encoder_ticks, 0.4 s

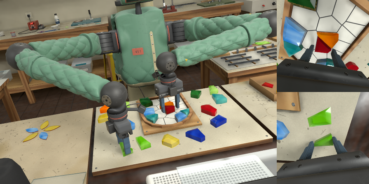R joints 105 40 -111 96 -80 78 -55, 830 -199 824, 0 0 -100, 95 30 0, 61. L joints 101 34 -100 118 96 -82 -83, 638 22 834, 0 -1 -100, -24 97 0, 59. Torso joints 480. Camera 1546 -165 1371, -90 6 -43, 13 98 -13
3248,2507,790,3141,1142,2939,1422,61,3193,2430,913,3391,3137,1114,1104,59,480

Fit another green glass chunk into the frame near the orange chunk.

3278,2507,799,3160,1163,2960,1387,51,3223,2440,920,3382,3167,1094,1127,59,479
